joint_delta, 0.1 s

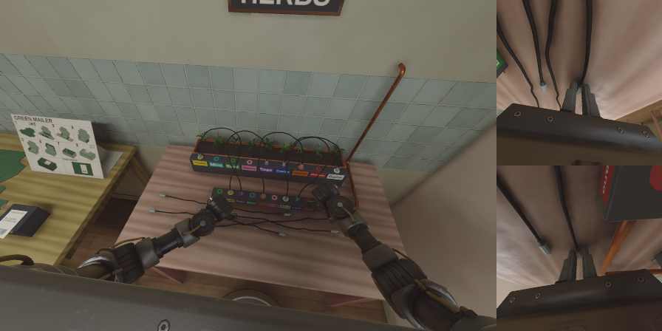R joints 22 16 -34 73 -6 -96 -68, 513 -317 19, 1 -47 -88, 99 15 -7, 11. L joints 16 18 -53 90 16 -106 -60, 415 236 19, 3 46 -89, -100 3 -1, 11. Torso joints 932. Base. Camera 127 9 802, 62 8 -78, 12 -99 0

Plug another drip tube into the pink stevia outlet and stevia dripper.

R462521528613511474515489 L463525546604525497498489
